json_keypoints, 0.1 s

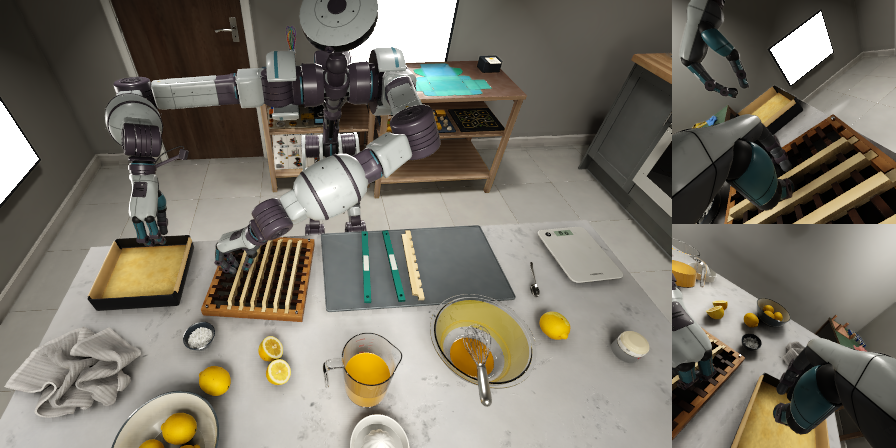R 649 -539 178, 0 -1 -100, 99 -14 0, 15, tips 21 40 153, 30 75 154, 6 76 155. L 673 -346 51, 0 -5 -100, 18 98 -5, 13, tips 21 -41 152, 29 -74 155, 6 -75 154. Base. Camera 1414 -140 913, -71 8 -70, 10 99 0
{"right": {"points": [648.9, -538.1, 298.3, 631.7, -536.6, 178.3, 666.3, -541.5, 178.4], "thumb": [21.4, 40.1, 153.0], "index": [30.0, 75.3, 154.3], "middle": [6.0, 75.6, 154.8]}, "left": {"points": [673.5, -339.4, 170.6, 676.4, -329.7, 49.9, 670.4, -361.8, 51.6], "thumb": [21.0, -41.4, 152.4], "index": [29.4, -74.2, 154.6], "middle": [5.9, -74.8, 154.5]}, "base": [0.0, 0.0, 0.000]}

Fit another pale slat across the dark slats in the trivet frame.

{"right": {"points": [649.0, -537.7, 298.5, 632.0, -536.2, 178.4, 666.1, -541.0, 178.5], "thumb": [21.2, 40.1, 152.9], "index": [30.0, 75.4, 154.3]}, "left": {"points": [674.5, -339.0, 184.6, 677.5, -328.5, 63.9, 671.2, -362.2, 65.7], "thumb": [21.1, -39.9, 152.7], "index": [29.4, -74.0, 154.6], "middle": [5.9, -75.1, 154.4]}, "base": [0.1, 0.2, 0.000]}
